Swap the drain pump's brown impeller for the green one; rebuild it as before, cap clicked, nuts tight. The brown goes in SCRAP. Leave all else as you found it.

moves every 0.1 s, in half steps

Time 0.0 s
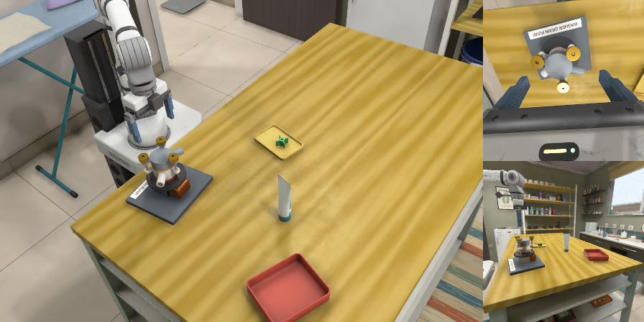C544 R424698486500600501564500577110e391641573

hold
R500500500500518500500
R500504502498544500460
R501508504498576500460
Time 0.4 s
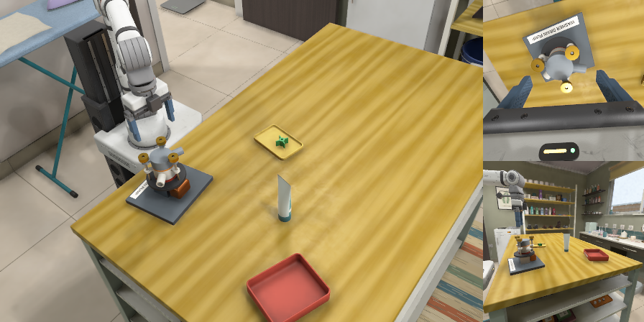C544 R424699487500600500577500563097e391641573

R500510508500600498460
R499514510500614498460
R499518510500620498460
R501518513500620500466
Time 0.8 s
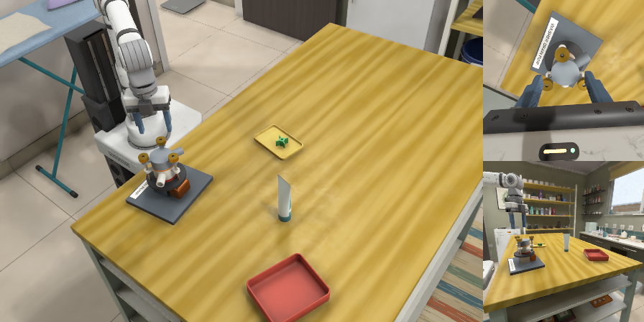C544 R424702489500600500600500490061e390641575

R500520515500620500500
R500520515500620498500
R500520515500620498500
R499518510500620498500
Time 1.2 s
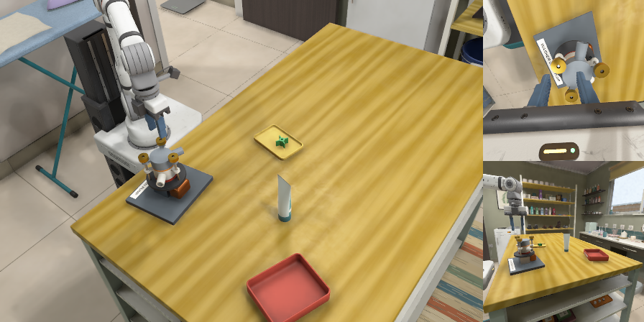C544 R424706491500600500560500420040e389641577

R500516508502620500500
R500514508500620498500
R500512508500620498500
R500510508500620500500
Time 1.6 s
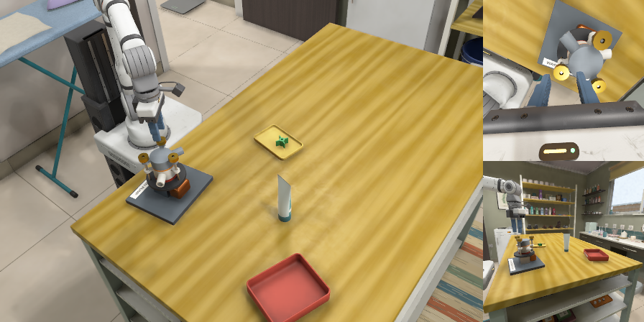C544 R424709493500600500482500402040e388641579

R500508506502620500500
R501508504500608500500
R499506504500592500500
R500502502500560500500
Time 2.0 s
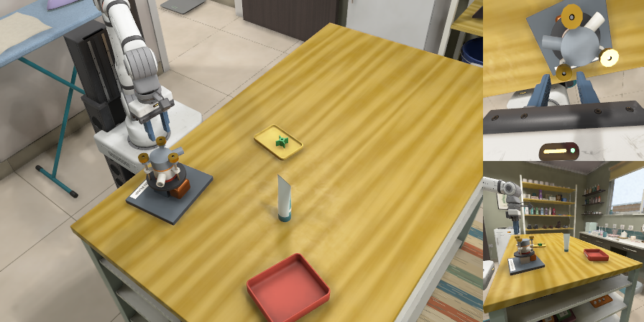C544 R424710494500600500423500437040e388641579

R500500500500528500500
hold
hold
R500510500
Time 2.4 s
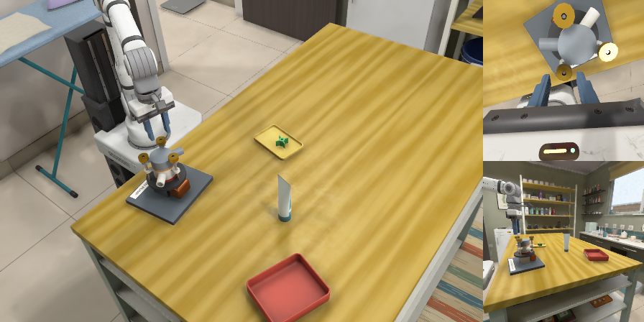C544 R424710494500600500419500442040e388641579

R500522500
R500532500
R500534500
R500522500
